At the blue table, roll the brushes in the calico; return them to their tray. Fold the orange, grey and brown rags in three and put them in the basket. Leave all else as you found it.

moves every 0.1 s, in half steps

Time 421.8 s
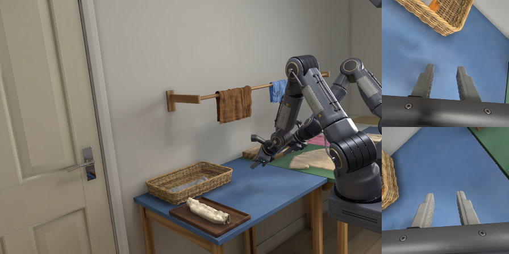C512 R602628656447566553585542532034e684530634 L560627621458566562545456577034e598518553

R479480522508514535500 L478482523535488501500
R479480522506512537500 L479480522535488501500
R479478522506510537500 L479480522535490501500
R482478522508510535500 L482478522535492501500
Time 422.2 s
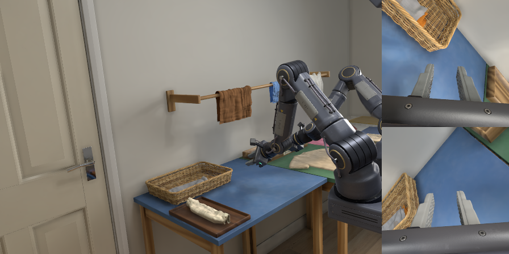C512 R597623662437546562572564527034e685538641 L555623626451546574539436566034e590522554

R482478519506508534500 L482478522535492498500
R483476517506506537500 L483476520537494496500
R483476517504506537500 L482476519537496496500
R483474517504504537500 L482474519537496496500
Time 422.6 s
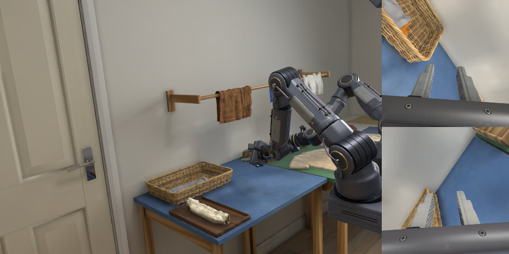C512 R593619666431527567555579525034e687548647 L551618631449527582535420548034e583528556

R483472517504502537500e512554525 L483472520537496496500
R483470517505502538500 L485470519538498498500
R483470517505500538500 L485470519538500498500
R482470516506498537500 L483470517537502499500
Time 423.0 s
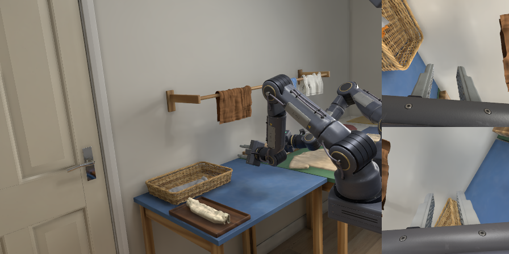C512 R590613670426506567532591527034e688558652 L548612635448506585533409526034e577535558

R483470515508498535500 L485470519537502502500
R483470515511496535500 L483470517535504503500
R485470516512496534500 L483470517537504505500e483542520
R485470516513496532500 L483470517536504506500
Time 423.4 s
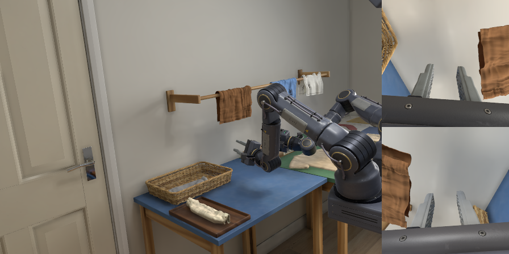C512 R586607673426483565509593534034e688568654 L544606639451482585536407501034e573542561

R485468513515494534500 L486470517537506508500
R485468513516494535500 L485468516537508508500
R486470514516494535500 L483468515537508508500
R488468513518492534500 L485468513536508509500
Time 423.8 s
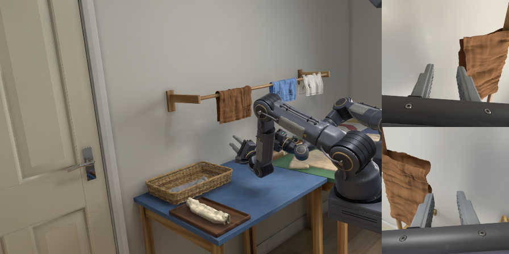C512 R583601676430461560487589543034e685577655 L541601643456460580540411478034e569552565

R489470512516492529500 L486472512533508509500
R489470512516490529500 L486470512531508511500
R489472512518490528500 L486470512530508512500
R489470512520492528500 L486470512531508516500
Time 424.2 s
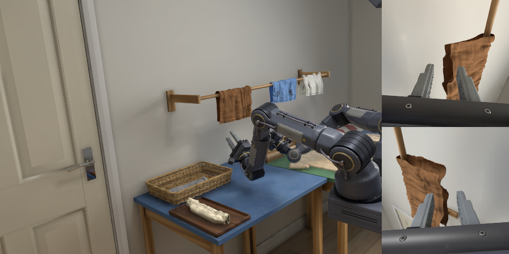C512 R580595680438438548464577553034e680584655 L538594646465438570545423454034e567561567

R489470512522494526500 L486470512531508516500
R490470510523494525500 L487472510530506518500
R493472510523496522500 L490474507527504518500
R494478506520498519500 L493478504522502515500
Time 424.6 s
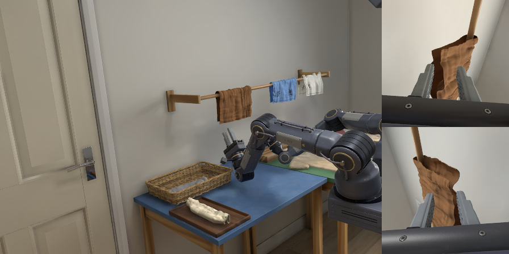C512 R578589682449421534450560562034e673590653 L535589649477421556551441438034e566573570

R496482504515500517500 L493482502517500511500
R499490501507500510500 L497490500511500505500
hold
hold
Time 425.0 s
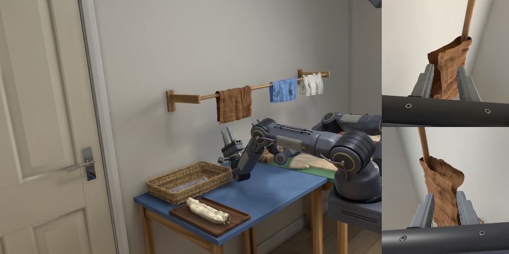C512 R578588683454417530446554565034e669593651 L534588649480416551553447434034e567578571

hold
hold
R496490502 L497490503
R489482506 L493484507
R485478507 L492478511
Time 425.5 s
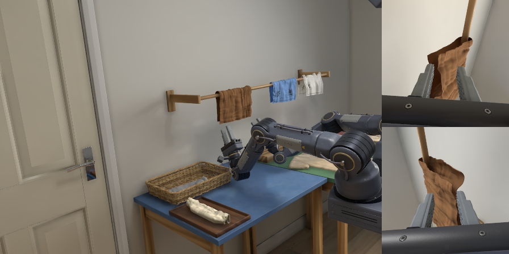C512 R576586684454417531446554565034e668592651 L533586650480416551553447434034e567577571

R485478507 L490480513
R485476507 L492478511
R485474507 L493476513
R486474506 L495474511
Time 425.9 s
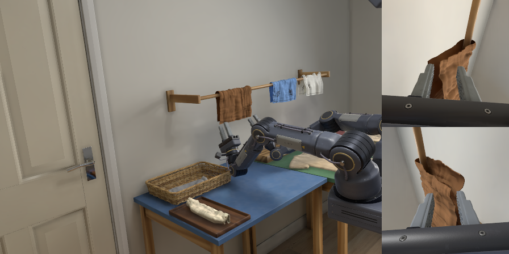C512 R573582686454417531446554565034e665591650 L531582653480416551553447434034e567576571

R487476505 L496476510
R490476504 L497478509
R492482503 L499484507
R496490502 L497490503
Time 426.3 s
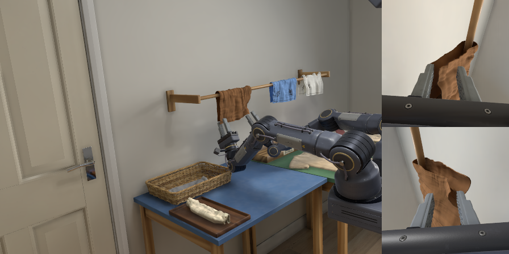C512 R570578687454417531446554565034e664589649 L530578655480416551553447434034e568575572

hold
R503498497 L500498497
hold
hold
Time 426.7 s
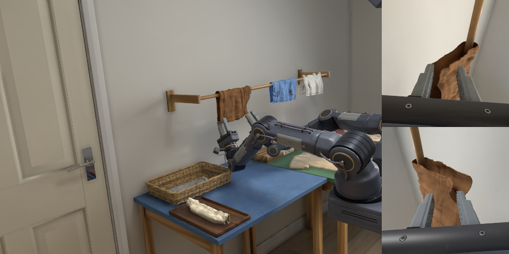C512 R570577687454417531446554565034e664589649 L530577656480416551553447434034e568575572

hold
hold
hold
hold
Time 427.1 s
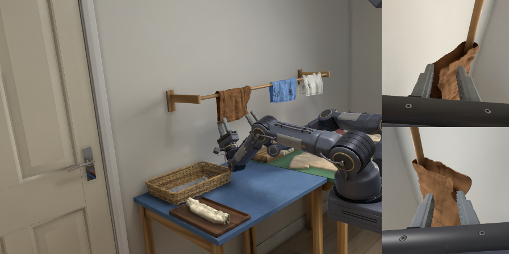C512 R570577687454417531446554565034e664589649 L530577656480416551553447434034e568575572

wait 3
R503502497500500500512
R506506497
R507510496
R507510496
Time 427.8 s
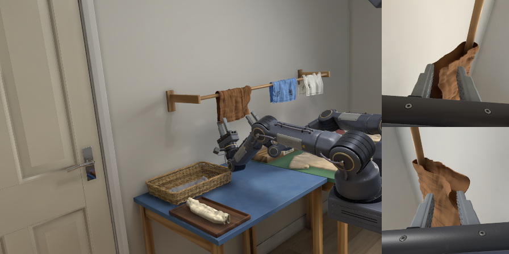C512 R571579687454417531446554565037e664589650 L530577656480416551553447434034e568575572

R506510494
R506510494
R506508494
R504504496
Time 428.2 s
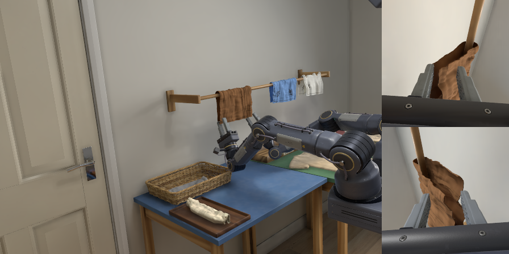C512 R572581686453417531446554565046e665590650 L530577656480416551553447434034e568575572

R504500496
hold
R501498499
hold
